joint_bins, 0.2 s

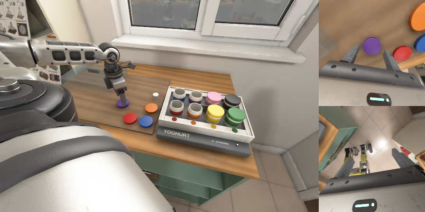R joints 150 69 -120 122 -60 102 -129, 310 -290 285, 0 0 -100, 0 -100 0, 110. L joints 76 104 -92 111 -92 75 -6, 278 499 50, 0 0 -100, -24 -97 0, 70. Torso joints 390. Base. Head 46 45. Camera 97 58 445, 49 50 -71, 72 -70 0

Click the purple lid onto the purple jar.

128 128 128 128 128 128 128 255 126 127 125 127 127 124 129 163 128 128 128 128 128 128
